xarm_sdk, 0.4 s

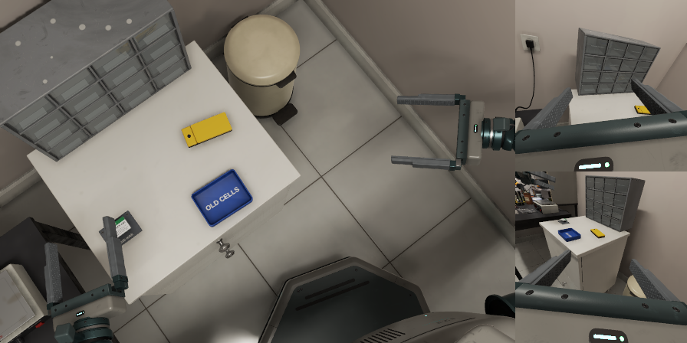R 498 -194 137, 45 84 -30, 87 -49 -5, 128. L 494 498 233, 97 -8 -24, 0 -94 34, 128. Base. Camera 289 212 1269, 20 -7 -98, -34 -94 0
right.set_servo_cartesian([497.9, -194.0, 137.1, -169.7, -72.2, 50.9])
right.set_gripper_position(850)
left.set_servo_cartesian([494.3, 498.1, 233.2, 124.4, -65.3, 53.2])
left.set_gripper_position(850)
base.move(0.0, 0.0, 0.0)

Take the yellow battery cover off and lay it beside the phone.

right.set_servo_cartesian([498.5, -185.5, 138.6, -170.5, -71.9, 51.7])
left.set_servo_cartesian([494.3, 507.1, 228.4, 123.8, -65.0, 53.7])
base.move(0.3, 65.5, 7.7)
